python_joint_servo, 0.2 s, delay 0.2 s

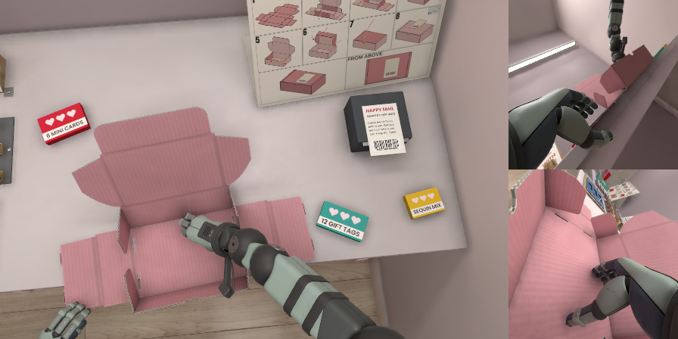R joints 103 18 46 81 13 -11 -76, 567 -29 814, 2 2 -100, 49 87 3, 80, tips 13 -7 104, 17 85 105, 4 85 105, -10 86 102. L joints 68 61 27 104 -81 -7 -114, 419 227 801, 66 -49 -57, -46 34 -82, 44, tips 13 -11 104, 18 -68 105, 3 -67 105, -10 -68 102. Torso joints 686. Base. Camera 453 -122 1785, 26 -2 -97, -6 -100 1
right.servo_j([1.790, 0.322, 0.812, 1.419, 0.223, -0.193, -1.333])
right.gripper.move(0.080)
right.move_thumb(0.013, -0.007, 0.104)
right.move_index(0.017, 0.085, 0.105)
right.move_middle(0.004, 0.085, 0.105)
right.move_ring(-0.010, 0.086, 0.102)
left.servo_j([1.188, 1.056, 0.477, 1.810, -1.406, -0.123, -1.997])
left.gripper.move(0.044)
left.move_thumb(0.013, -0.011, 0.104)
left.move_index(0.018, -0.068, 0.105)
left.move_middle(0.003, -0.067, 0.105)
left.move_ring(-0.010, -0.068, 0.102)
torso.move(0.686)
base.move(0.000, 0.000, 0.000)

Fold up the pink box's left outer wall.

right.servo_j([1.767, 0.309, 0.801, 1.398, 0.231, -0.205, -1.334])
right.gripper.move(0.065)
right.move_thumb(0.012, -0.002, 0.104)
right.move_index(0.017, 0.086, 0.105)
right.move_middle(0.004, 0.081, 0.106)
left.servo_j([1.176, 1.060, 0.568, 1.751, -1.332, -0.123, -1.939])
